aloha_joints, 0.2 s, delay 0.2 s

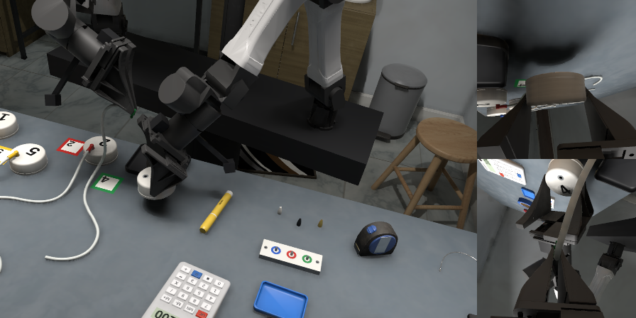R joints 25 13 108 20 35 -62, 400 -9 193, -2 90 -44, -95 -16 -26, 8. L joints 31 19 126 -10 79 -19, 423 57 58, 49 -52 -70, 79 61 9, 72. Camera 986 409 669, -74 -24 -63, -40 91 12
[0.546, 0.334, 2.205, -0.174, 1.378, -0.325, 0.96, 0.442, 0.222, 1.889, 0.343, 0.608, -1.085, 0.10]

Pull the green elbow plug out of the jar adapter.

[0.595, 0.371, 2.257, -0.312, 1.564, -0.078, 0.88, 0.442, 0.222, 1.889, 0.343, 0.609, -1.084, 0.00]
